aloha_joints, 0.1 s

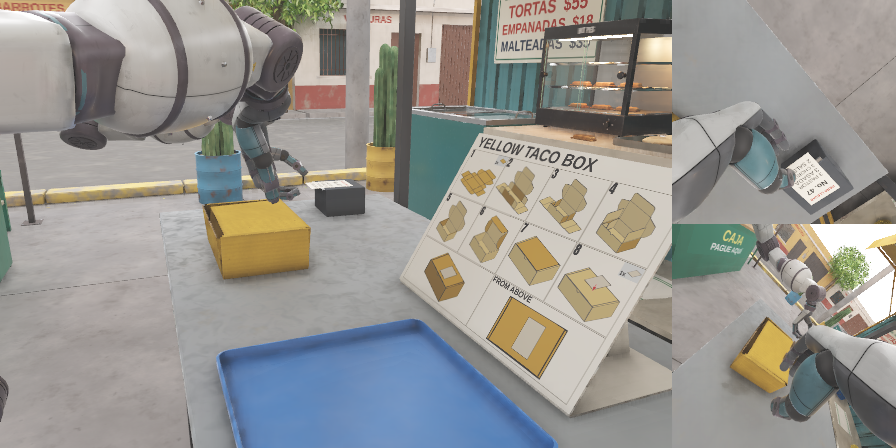R joints 81 65 -59 112 104 -56 -56, 649 -217 196, 22 12 -97, 4 99 14, 50, tips 21 23 153, 30 93 155, 6 93 154. L joints 67 45 -46 99 45 -76 -150, 839 276 91, 89 -15 -43, 42 -8 90, 35, tips 21 -30 153, 30 -85 155, 6 -85 155. Torso joints 461. Base. Camera 465 -1042 374, 33 90 -28, 94 -35 0
[1.177, 0.777, -0.809, 1.726, 0.791, -1.326, -2.621, 0.29, 0.021, -0.030, 0.153, 0.030, -0.085, 0.155, 0.006, -0.085, 0.155, 1.415, 1.137, -1.028, 1.956, 1.816, -0.973, -0.971, 0.42, 0.021, 0.023, 0.153, 0.030, 0.093, 0.155, 0.006, 0.093, 0.154, 0.461, 0.000, 0.000, 0.000]

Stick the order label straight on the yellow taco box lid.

[1.198, 0.741, -0.821, 1.652, 0.783, -1.302, -2.651, 0.29, 0.021, -0.030, 0.153, 0.030, -0.085, 0.155, 0.006, -0.085, 0.155, 1.414, 1.137, -1.028, 1.955, 1.817, -0.972, -0.973, 0.42, 0.021, 0.022, 0.153, 0.030, 0.093, 0.154, 0.006, 0.093, 0.154, 0.461, 0.000, 0.000, 0.000]
